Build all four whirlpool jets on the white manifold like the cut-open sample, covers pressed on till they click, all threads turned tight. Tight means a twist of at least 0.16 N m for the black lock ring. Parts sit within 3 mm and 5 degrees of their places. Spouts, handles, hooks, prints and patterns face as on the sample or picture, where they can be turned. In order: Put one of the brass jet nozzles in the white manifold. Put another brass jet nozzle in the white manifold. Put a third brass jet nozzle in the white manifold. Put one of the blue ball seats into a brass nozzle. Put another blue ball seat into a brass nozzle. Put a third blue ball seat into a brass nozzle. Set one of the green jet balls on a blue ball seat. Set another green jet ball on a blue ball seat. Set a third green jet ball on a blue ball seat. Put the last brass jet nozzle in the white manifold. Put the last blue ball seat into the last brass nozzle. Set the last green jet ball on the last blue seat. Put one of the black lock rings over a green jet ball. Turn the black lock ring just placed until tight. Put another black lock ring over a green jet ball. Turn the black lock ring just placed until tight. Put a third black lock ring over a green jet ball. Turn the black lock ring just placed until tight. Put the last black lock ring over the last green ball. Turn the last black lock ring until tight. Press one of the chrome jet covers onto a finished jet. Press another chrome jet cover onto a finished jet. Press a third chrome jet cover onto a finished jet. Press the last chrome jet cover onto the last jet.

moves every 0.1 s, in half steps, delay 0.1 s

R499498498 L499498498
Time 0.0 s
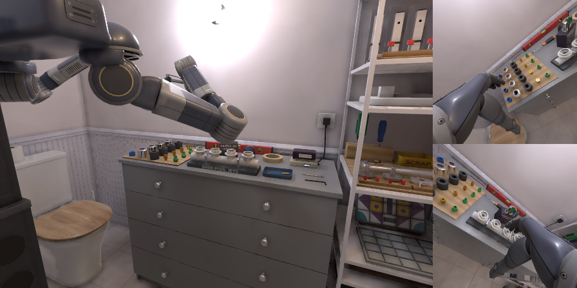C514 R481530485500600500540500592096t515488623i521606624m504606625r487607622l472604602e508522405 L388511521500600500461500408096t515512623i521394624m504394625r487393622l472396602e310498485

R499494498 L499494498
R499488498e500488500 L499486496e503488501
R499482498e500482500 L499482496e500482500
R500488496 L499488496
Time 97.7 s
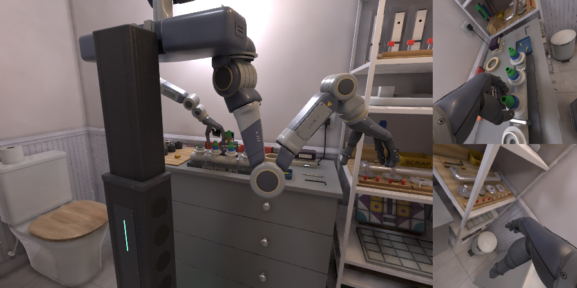C514 R606549402500600500600500503096t515488623i521606624m504606625r487607622l472604602e535558393 L497563524500600500401500488042t515482625i524425625m507425625r490459561l479461556e403478538

L496478497r500499503
L496476500498494501500r500500502
L495474503497486499500l500500501e495482494
L491476505495480498500r500501501
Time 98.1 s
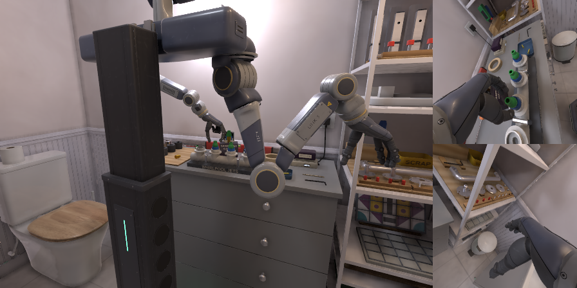C514 R606549402500600500600500503096t515488623i521606624m504606625r487607622l472604602e535558393 L497559524500600499401500484041t515481625i523425625m507425625r490458565l479461559e402475538

L488480504495478498500
L491488505497486499500r500501501
hold
hold
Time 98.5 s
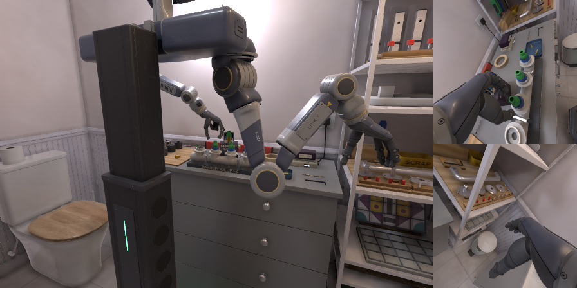C514 R606549402500600500600500503096t515488623i521606624m504606625r487607622l472604602e535559393 L495555525501600496404500472041t515481625i523425625m507425625r490460566l479461560e399473536

hold
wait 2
L488494504497486499500t500497499
L476490510494472496500t501493499i500502500m500502500r500500499l500500499
L468492516491468496500t500496500i500503500m500503500r500500501l501500500
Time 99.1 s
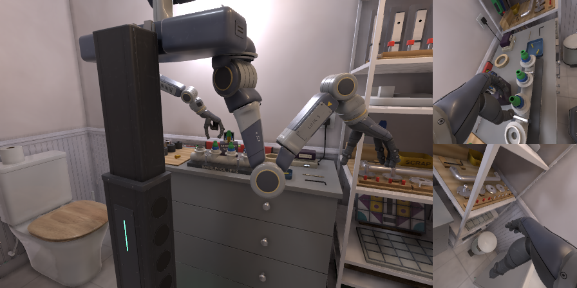C514 R606549402499600500600501503096t515488623i521606624m504606625r487607622l472604602e535559393 L494555525502600495406500465040t515480624i523425625m507425625r490460566l479461560e396474535

L464494518492468497500t500498500i500501500m500501500r499500500e462506488
L463498519492468497500t500494499i500503499m500503499r500500499l500500499e461508486
L461502520493466495500t500499500i500501500m500501500r500500499l499500500e458516483
L461504520493466495500t500496499i500502500m500502500l500500499
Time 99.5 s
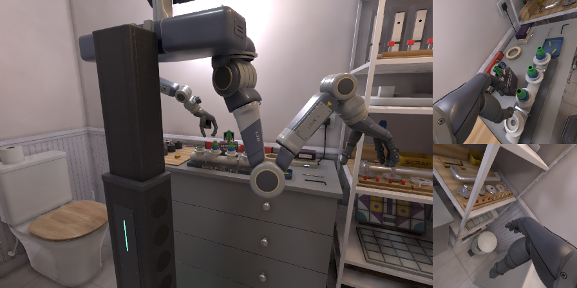C514 R606549402500600500600500503096t515488623i521606624m504606625r487607622l472604602e535558393 L488554529506599490416500446033t515475624i523428625m507427625r490460566l479461559e389476533

L460506518493468495500t500504501r500500501l500500501
L461508520495468494500
L461508520495466494500
L460510518495466494500e466528477
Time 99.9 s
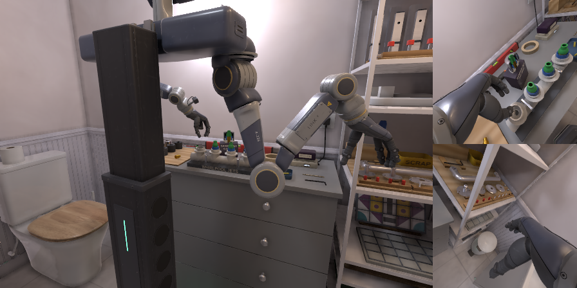C514 R606549402499600500600501503096t515488623i521606624m504606625r487607622l472604602e535558393 L479555534515598487435500424032t515476625i523430625m507429625r490460566l478461560e377484527

L462510517496468493500
L462510517496468493500
L462512517496466493500
L462514517496466493500
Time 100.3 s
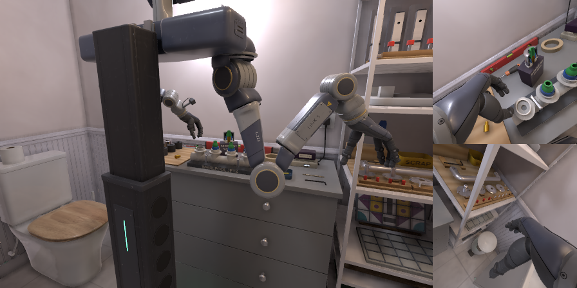C514 R606549402500600500600500503096t515488623i521606624m504606625r487607622l472604602e535558393 L470558539524596489457500410033t515477625i523430625m507429625r490460566l478461560e369491521

L461514515496468493500
L463514515498468492500e476532470
L463514515498468492500
L463514515500466491500
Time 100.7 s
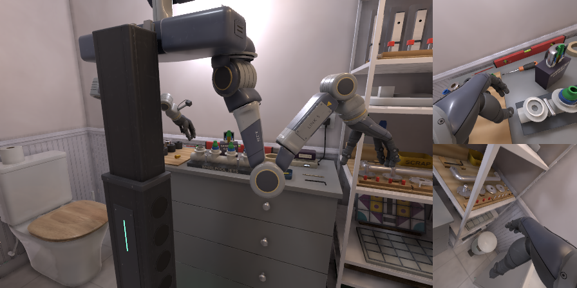C514 R606549402500600500600500503096t515488623i521606624m504606625r487607622l472604602e535558393 L462561543532595494481500402033t515477625i523430625m507429625r490460566l478461560e363499513

L463516515500466491500
L463516515500468491500
L464518514500468491500
L464518514501466493500e494540470
